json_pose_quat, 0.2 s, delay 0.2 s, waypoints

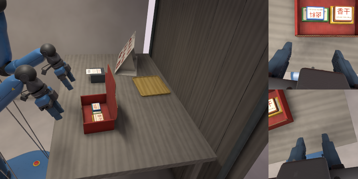R 401 -148 239, 43 0 -90, 1 -100 1, 34. L 408 150 211, 44 0 -90, 0 -100 0, 80. Base. Camera 611 -842 843, 14 82 -56, 99 -11 8
{"right": {"position": [0.401, -0.148, 0.239], "rotation": [0.002, 0.975, 0.004, 0.223], "gripper": 0.034}, "left": {"position": [0.408, 0.150, 0.211], "rotation": [0.001, 0.975, -0.002, 0.224], "gripper": 0.080}, "base": [0.000, 0.000, 0.000]}

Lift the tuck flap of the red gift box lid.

{"right": {"position": [0.413, -0.129, 0.249], "rotation": [0.018, 0.970, 0.070, 0.233], "gripper": 0.064}, "left": {"position": [0.414, 0.154, 0.201], "rotation": [0.002, 0.974, -0.004, 0.228], "gripper": 0.040}}
